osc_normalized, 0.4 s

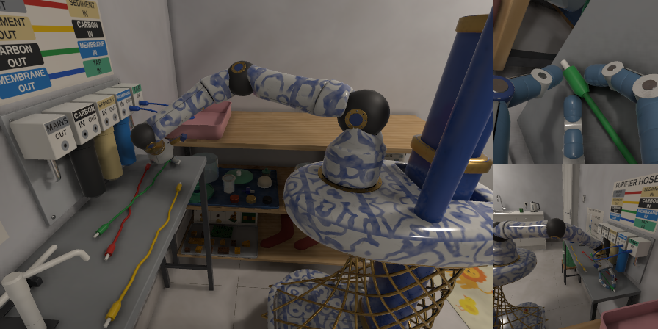R 643 -252 797, 6 -76 -64, -4 64 -76, 25, tips 0 -22 147, 18 7 145, -19 7 145. Base. Camera 298 602 1226, 5 -89 -46, -100 -6 1

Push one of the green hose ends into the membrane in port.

[0.000, 0.000, 0.000, 0.000, 0.000, 0.000, 0.80, 0.000, 0.048, -0.002, -0.049, -0.030, -0.001, 0.040, -0.024, 0.006, 0.000, 0.000, 0.000]
